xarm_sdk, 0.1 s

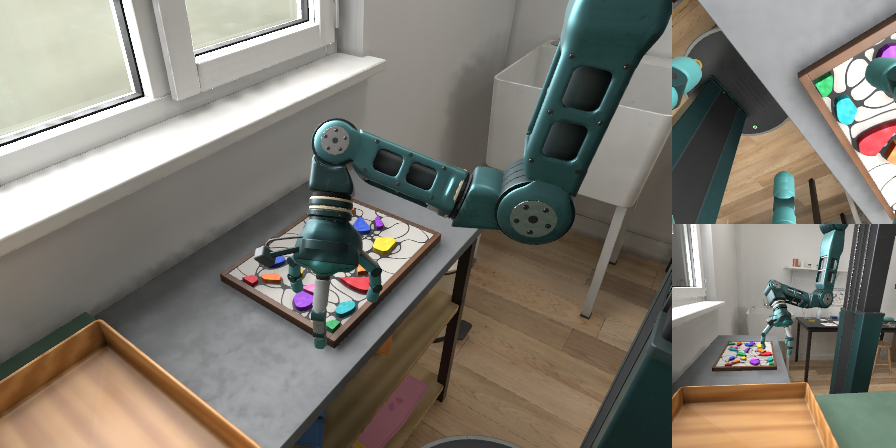R 322 149 907, 0 0 -100, 44 -90 0, 121, tips 0 -69 153, 59 34 153, -59 34 153. Base. Camera -17 576 1447, 49 -65 -58, -80 -60 -1
arm.set_servo_cartesian([321.7, 149.1, 906.9, 180.0, 0.0, 26.2])
arm.set_gripper_position(696)
arm.move_thumb(0.0, -69.3, 152.8)
arm.move_index(59.4, 34.3, 153.0)
arm.move_middle(-59.4, 34.3, 152.7)
base.move(0.0, 0.0, 0.0)

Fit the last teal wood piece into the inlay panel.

finish()
